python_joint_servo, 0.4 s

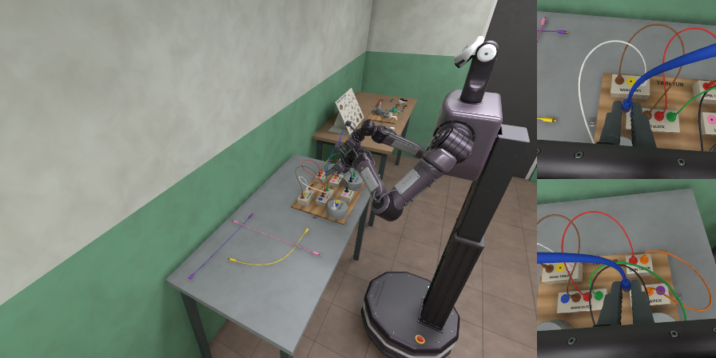R joints 5 7 -10 110 -1 -76 12, 580 -184 275, 62 0 -78, 1 -100 0, 11. L joints 29 23 -56 102 0 -76 60, 564 35 249, 67 1 -74, 1 -100 -1, 11. Torso joints 909. Base. Camera 122 1290 1095, 45 -70 -56, -85 -52 -4
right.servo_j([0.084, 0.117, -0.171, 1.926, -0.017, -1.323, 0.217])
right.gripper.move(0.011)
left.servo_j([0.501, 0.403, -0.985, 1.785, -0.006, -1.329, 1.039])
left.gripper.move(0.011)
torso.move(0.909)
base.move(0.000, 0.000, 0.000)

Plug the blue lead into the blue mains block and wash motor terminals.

right.servo_j([0.096, 0.109, -0.164, 1.917, -0.021, -1.335, 0.214])
right.gripper.move(0.006)
left.servo_j([0.545, 0.245, -1.021, 1.422, -0.029, -1.156, 1.068])
left.gripper.move(0.000)
